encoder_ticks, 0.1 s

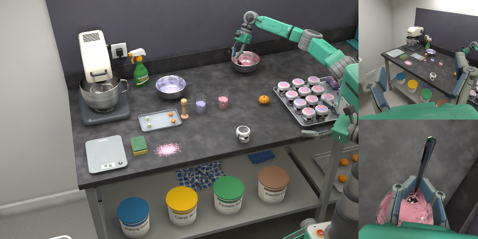R joints 144 101 53 59 102 88 -67, 345 -836 128, 45 25 -86, 49 -87 0, 8. L joints 146 70 67 140 66 17 79, 395 144 466, 59 -80 -7, -74 -58 35, 116. Torso joints 362. Base. Camera 977 1113 1322, -12 -77 -63, -98 19 -4
3689,3193,2655,2719,3212,3049,1282,8,3707,2842,2806,3644,2799,2247,2944,116,362,0,0,2048

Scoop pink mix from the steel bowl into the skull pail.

3678,3196,2634,2717,3205,3034,1271,0,3707,2842,2806,3644,2799,2247,2944,116,362,0,0,2048
